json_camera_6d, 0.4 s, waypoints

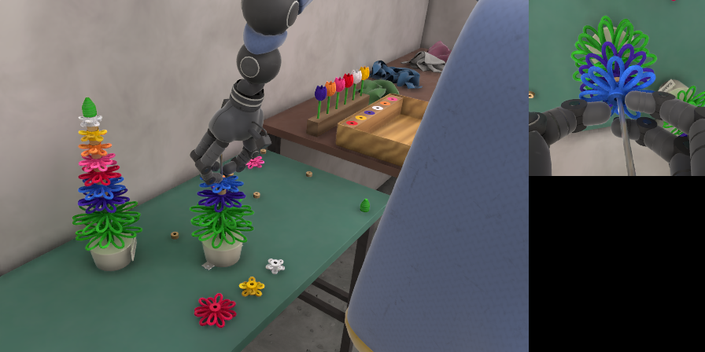R -92 -4 958, -31 73 60, -75 20 -63, 7, tips 0 -18 159, 15 18 161, -15 5 157. Camera 674, 3 -87 -49
{"arm": {"position": [-0.092, -0.004, 0.958], "rotation": [0.581, 0.651, -0.489, -0.751, 0.197, -0.630], "gripper": 0.007, "thumb": [0.000, -0.018, 0.159], "index": [0.015, 0.018, 0.161], "middle": [-0.015, 0.005, 0.157]}}

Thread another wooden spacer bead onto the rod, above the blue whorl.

{"arm": {"position": [-0.092, -0.010, 0.954], "rotation": [0.582, 0.650, -0.489, -0.750, 0.198, -0.631], "gripper": 0.027, "thumb": [0.000, -0.026, 0.159], "index": [0.015, 0.024, 0.160], "middle": [-0.015, 0.023, 0.160]}}
